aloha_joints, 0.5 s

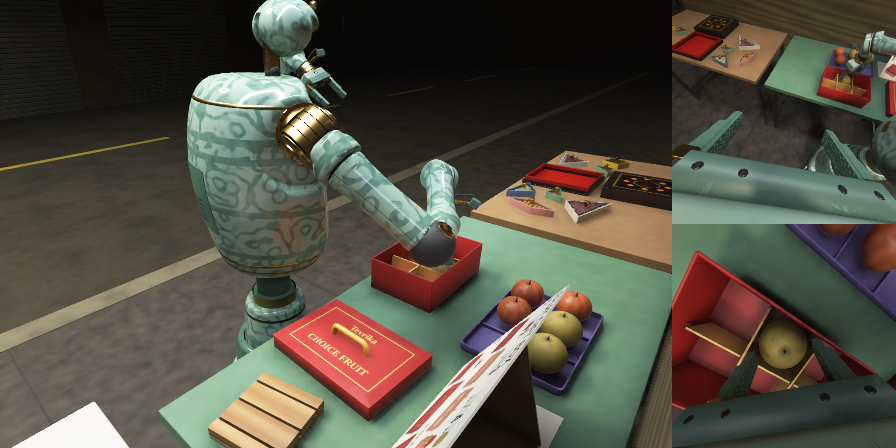R joints 40 43 -51 115 98 -135 -56, 399 -247 93, 6 -15 -99, -35 -93 11, 76. L joints -2 71 45 122 -100 103 -60, 367 363 418, 51 -58 -63, -82 -56 -13, 110. Torso joints 419. Base. Camera -275 -1036 637, 38 83 -41, 91 -42 -1
[-0.028, 1.231, 0.778, 2.123, -1.753, 1.795, -1.055, 1.00, 0.706, 0.752, -0.893, 2.013, 1.713, -2.361, -0.975, 0.69, 0.419, 0.000, 0.000, 0.000]

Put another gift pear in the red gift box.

[-0.030, 1.229, 0.776, 2.123, -1.755, 1.793, -1.057, 1.00, 0.752, 0.971, -0.742, 2.039, 1.986, -2.371, -1.093, 0.82, 0.420, 0.000, 0.000, 0.000]
